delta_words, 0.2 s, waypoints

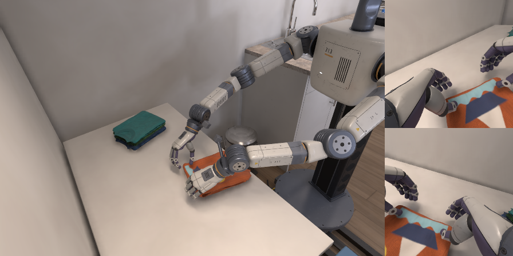R -88 728 733, 7 92 -38, -92 -9 -39, 39, tips 15 20 124, 21 74 125, 4 74 125, -12 75 122, -27 77 109. L -38 730 613, -22 93 31, 92 8 39, 39, tips 15 -20 124, 21 -74 125, 4 -74 125, -13 -75 121, -28 -77 109. Base. Camera 1567, -5 59 80, 100 8 0

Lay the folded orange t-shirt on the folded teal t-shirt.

R left 11 up 2 near 5 tipnear 2 tipleft 5 open 8t500495500i500504500m500505500r500504500l500505500 L left 10 up 2 near 5 tipnear 2 tipleft 5 open 8t500505500i500495500m500496500r500496500l500496500 B500500500
